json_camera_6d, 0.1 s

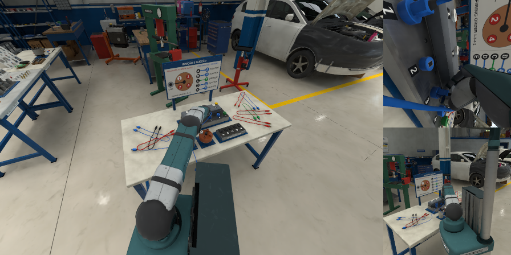R 152 -105 1145, 59 35 73, -40 -65 64, 4, tips 12 34 123, 16 60 126, 6 45 63. Base. Head -85 45. Camera 1628, 0 -71 -70
{"arm": {"position": [0.152, -0.105, 1.145], "rotation": [-0.698, 0.673, 0.243, -0.403, -0.650, 0.644], "gripper": 0.004, "thumb": [0.012, 0.034, 0.123], "index": [0.016, 0.060, 0.126], "middle": [0.006, 0.045, 0.063]}, "base": [0.000, 0.000, 0.000], "head": [-1.483, 0.783]}

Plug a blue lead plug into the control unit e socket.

{"arm": {"position": [0.152, -0.104, 1.146], "rotation": [-0.698, 0.673, 0.243, -0.403, -0.650, 0.644], "gripper": 0.000, "thumb": [0.016, 0.048, 0.118], "index": [0.019, 0.043, 0.118], "middle": [0.006, 0.044, 0.067]}, "base": [0.000, 0.000, 0.000], "head": [-1.485, 0.783]}
